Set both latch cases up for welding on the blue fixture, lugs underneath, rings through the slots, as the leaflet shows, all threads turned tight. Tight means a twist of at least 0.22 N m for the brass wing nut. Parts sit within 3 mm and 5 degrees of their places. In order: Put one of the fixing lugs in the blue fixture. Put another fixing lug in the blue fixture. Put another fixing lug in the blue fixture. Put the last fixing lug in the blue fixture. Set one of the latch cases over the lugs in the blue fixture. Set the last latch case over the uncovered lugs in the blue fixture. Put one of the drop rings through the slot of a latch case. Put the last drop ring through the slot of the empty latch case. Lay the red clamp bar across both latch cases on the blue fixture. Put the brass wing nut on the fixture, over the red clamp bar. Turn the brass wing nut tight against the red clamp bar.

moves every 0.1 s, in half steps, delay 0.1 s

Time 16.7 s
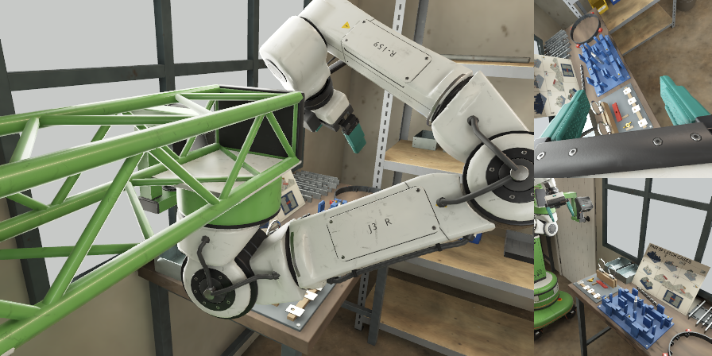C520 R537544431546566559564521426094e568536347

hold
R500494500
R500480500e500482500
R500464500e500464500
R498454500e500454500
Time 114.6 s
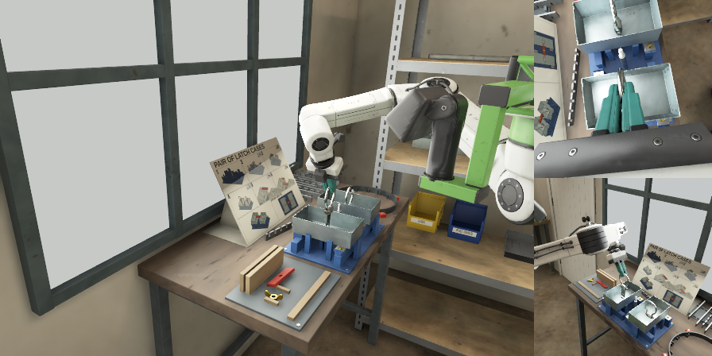C520 R552607520530582549585500447007e613535503

R500512498
R500514498
R500516498
R500512500
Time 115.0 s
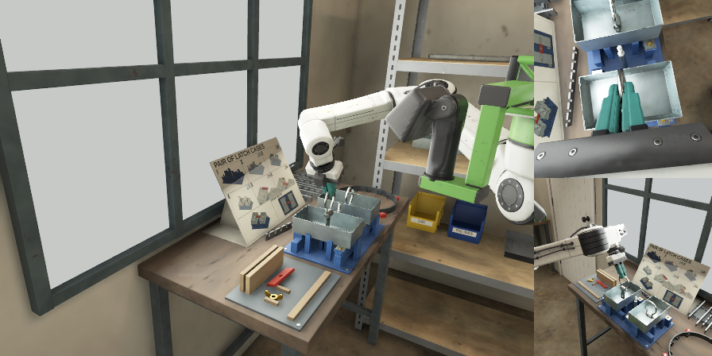C520 R552610520530582549585500448007e612537503

R500508500
hold
hold
hold
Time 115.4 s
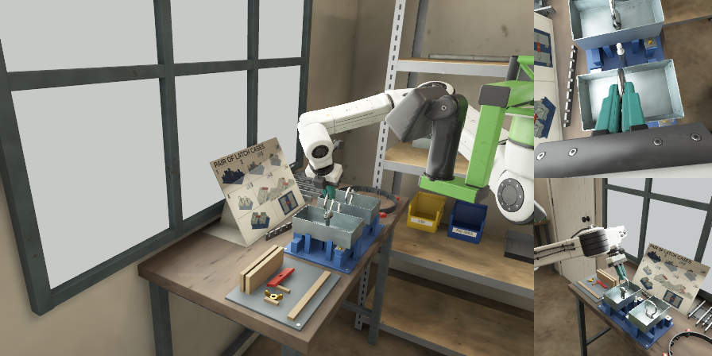C520 R552612520530582549585500448007e612538504

R500504500
R500510500
R500520500
R500526500
R500532500
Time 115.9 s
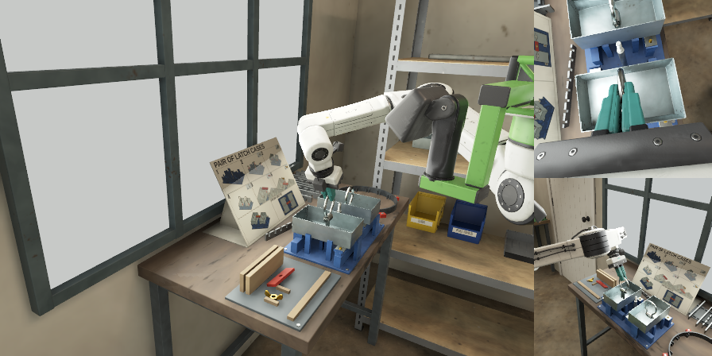C520 R552614520530582549585500447007e612539504

R500534498
R502532498
R502524500
R500514500
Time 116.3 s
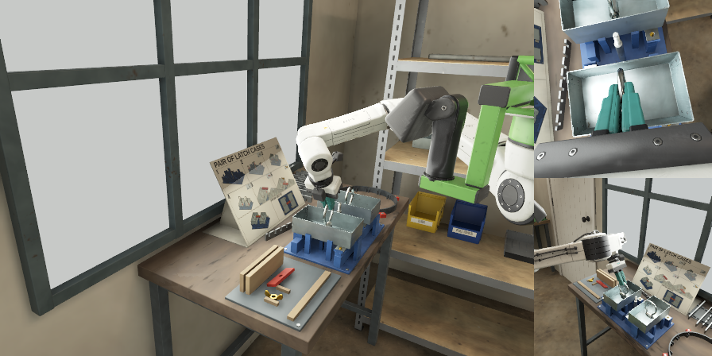C520 R552622520530582549585500447007e610544505

R498508500500500500517
hold
hold
hold
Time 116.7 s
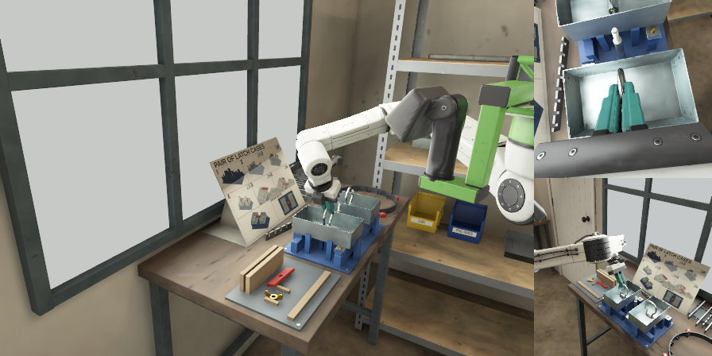C520 R552624520530582549585500447007e610545505

hold
hold
hold
hold
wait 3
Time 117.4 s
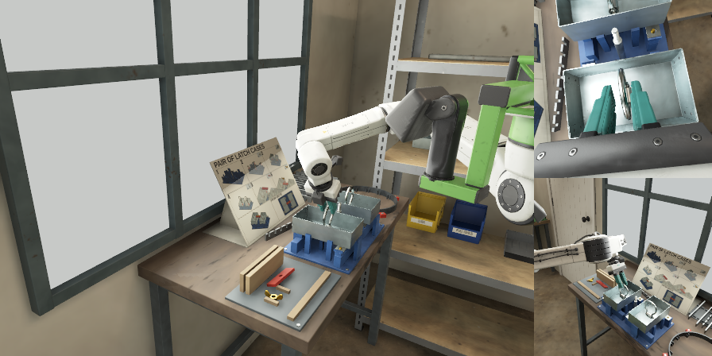C520 R552624520530582549585500447024e610545505

hold
R499492494
R492482485
R478474469498500502500
R463472453496502503503
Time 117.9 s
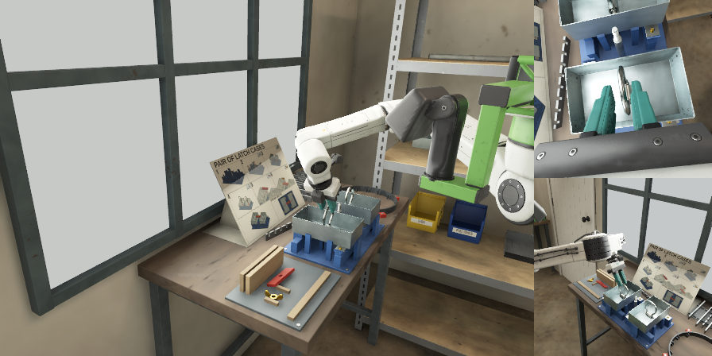C520 R551621518530582549585500448024e609544505

R447480437491502507500
R431492421485502510507
R424500412478504515500
R422504410474504517510
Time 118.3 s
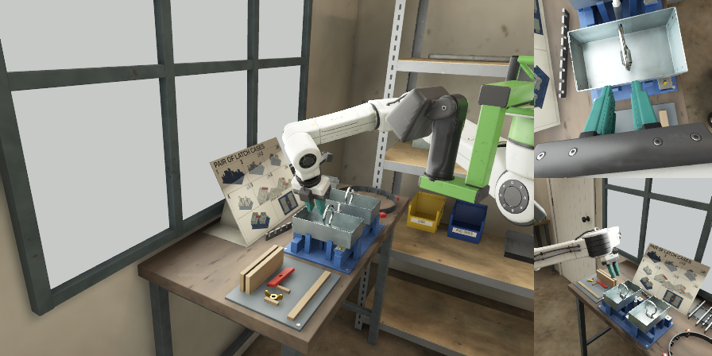C520 R538618504525588541584501446029e601544502

R426510416472504519500
R431522423474504517500
R447542439478504515500
R461562457482502512500
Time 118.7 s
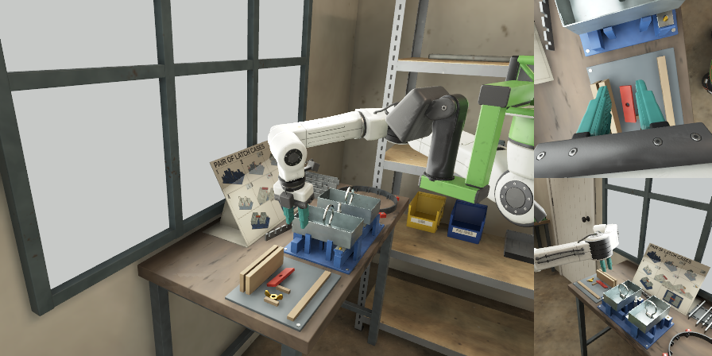C520 R523622486515596522582501443035e592551500

R475580473485502510500
R482588480487502510500
R486588482487502508500
R488580484489502509500
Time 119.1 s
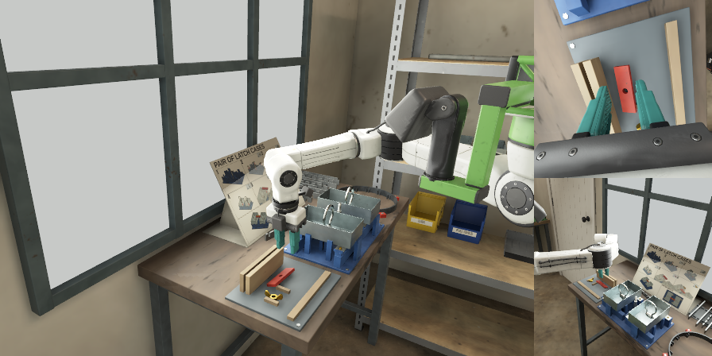C520 R518641480507599510581500442035e589567501

R490560487491502507500e504550500
R495538493e500538498
R497518496498500502500e498518498
hold
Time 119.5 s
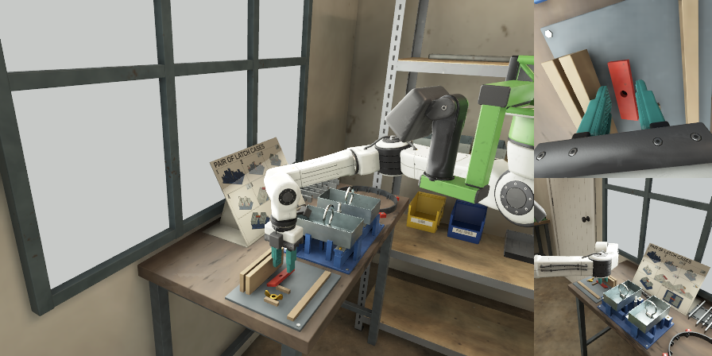C520 R516650478505600506581500441035e590574500

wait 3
R498500498
R495502493
R493508489500498500500
R493512489
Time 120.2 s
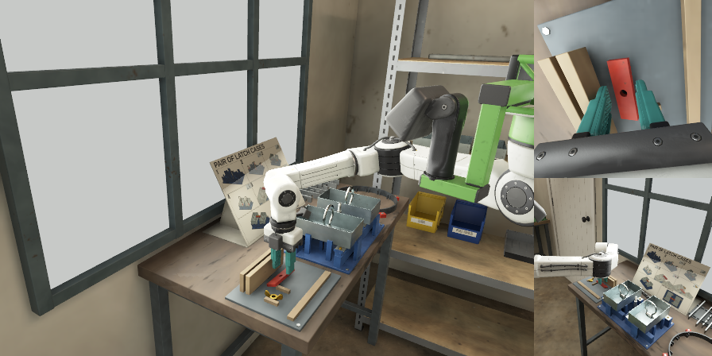C520 R515651477504600506581500441035e589575500

R495516491
R497520496
R500520498
R500518500
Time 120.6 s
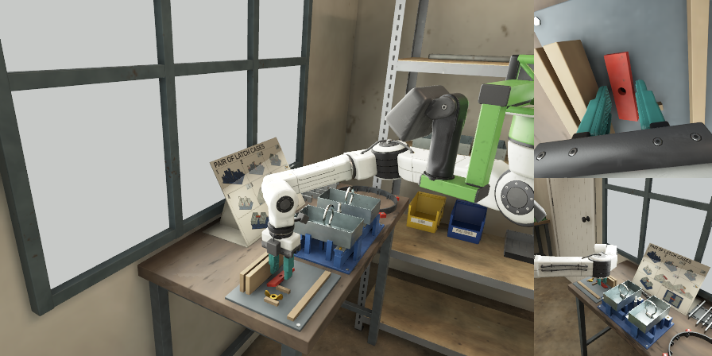C520 R514655476504600506581500442035e587577499

R500514500
R500510500
hold
hold
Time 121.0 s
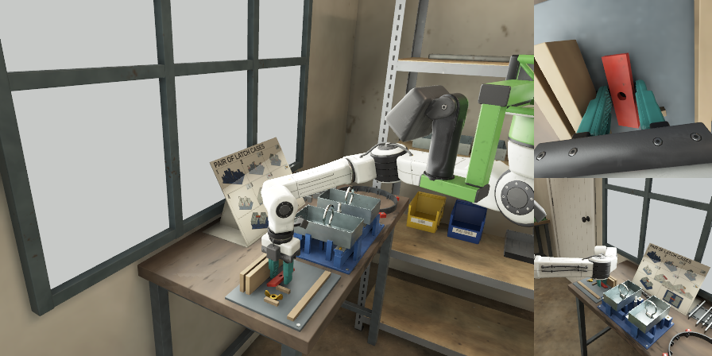C520 R514658476504600506581500442035e587578498

R500498500500500500497
R500498500500500500496
hold
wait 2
R502500500500500500497
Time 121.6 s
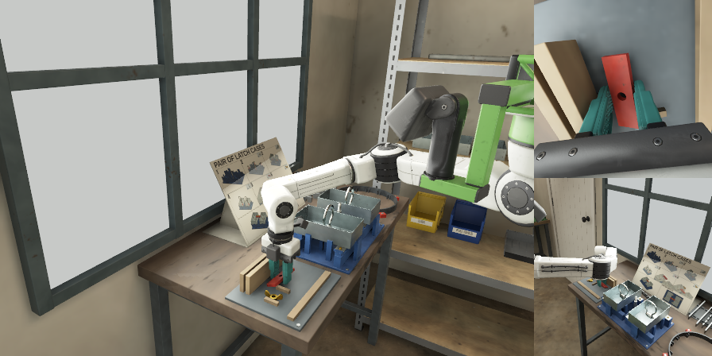C520 R514658476504600506581500442031e587578498

hold
hold
R500500500500500500496
R500500500500500500508
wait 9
R502502500
hold
hold
R502496498
R506488497
R515480492500498500500
R526476485
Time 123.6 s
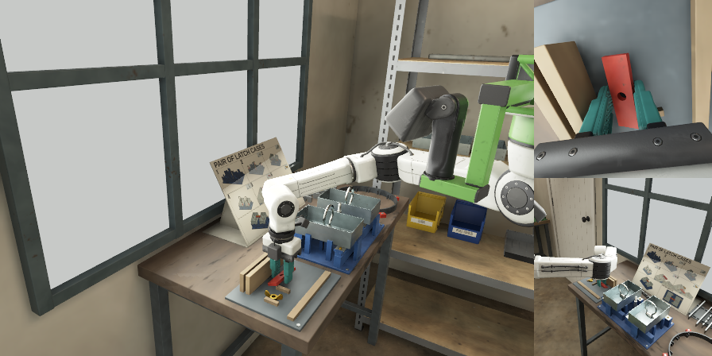C520 R515656475504600506581500442031e588578499

R541480477500496500500
R552488470500496500500
R559494465500494500500
R561496465
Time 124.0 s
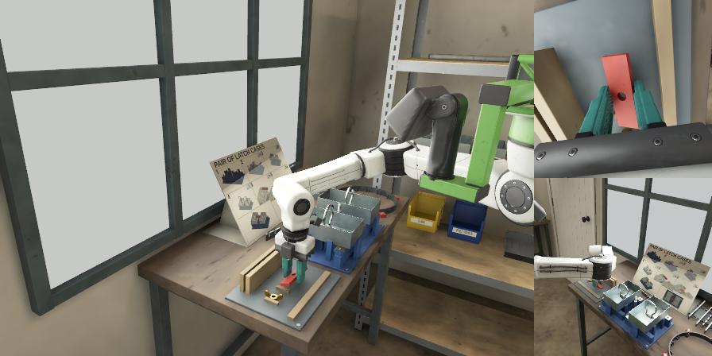C520 R524653470503600506583501444031e593575502

R554502470500496500500
R543510475500496500500
R528516483
R515518490498498498500
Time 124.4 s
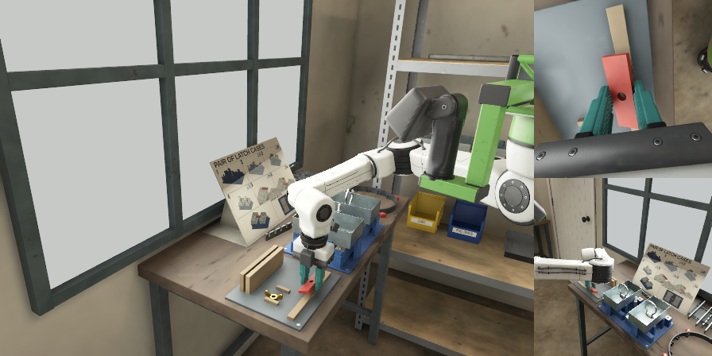C520 R535655464503600507585501447031e599575504

R504514497
R502512498500500500510
R502510498500500500505
hold
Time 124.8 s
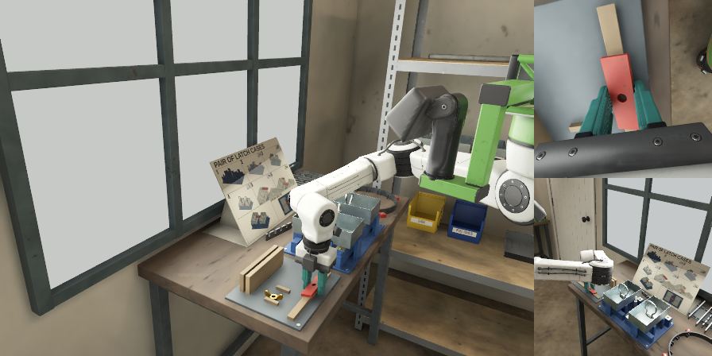C520 R536657464503600507585501447031e600576504

hold
hold
hold
hold
hold
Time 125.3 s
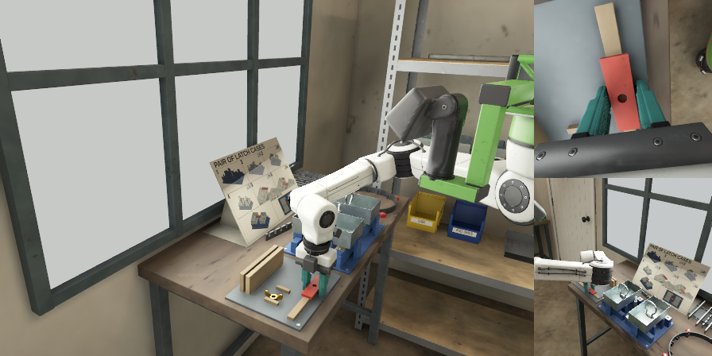C520 R536658463503600506585500447036e600577504

R500494502502500498500
R502490502507500495500
R501486504515500492500
R503484506522500487500
R505486509526500483500
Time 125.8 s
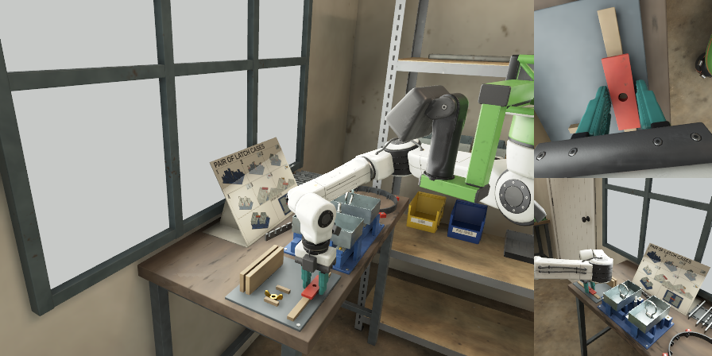C520 R536656464507599511585500447036e596574503

R507492509531500480500
R505498509531500480500
R505500507528500481500
R505502507522500487500
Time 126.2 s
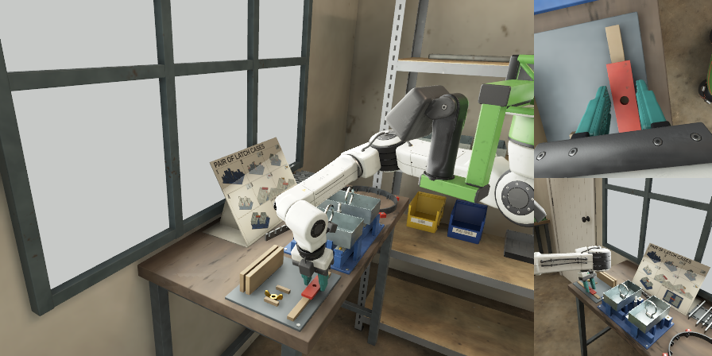C520 R537654466520593532585500447036e584569497

R501504504515500492500
hold
R500500500502500498500
hold
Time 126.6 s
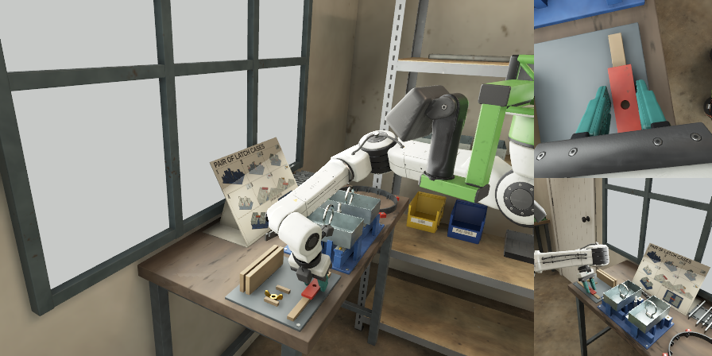C520 R538655467526587542585500447036e577569493

R500500498500500500464
hold
hold
hold
hold
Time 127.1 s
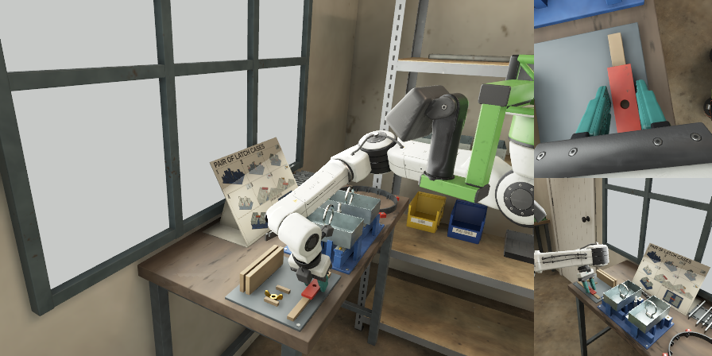C520 R538655467527587542585500447032e577569493

hold
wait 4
R502492502
R503480506
R508458519
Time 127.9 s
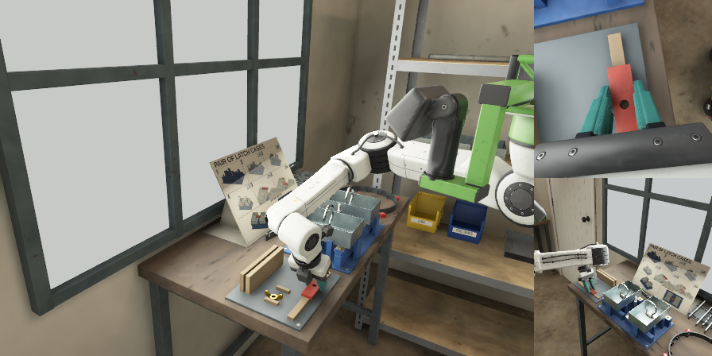C520 R538655467527587542585500447030e577569493

R512440532
R518426549
R523418561
R526414568
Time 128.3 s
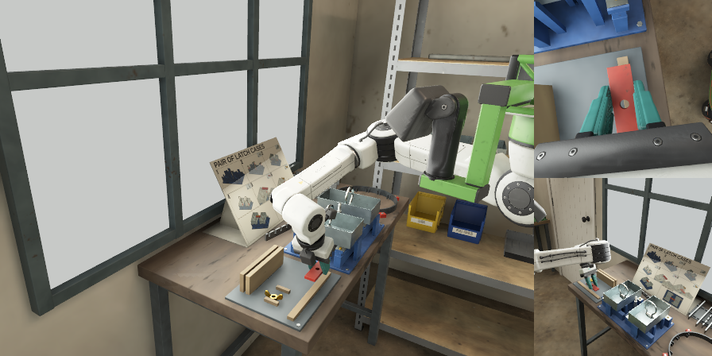C520 R540644473526587542585500447030e583561497

R524416567
R524416567
R526418568
R529432574
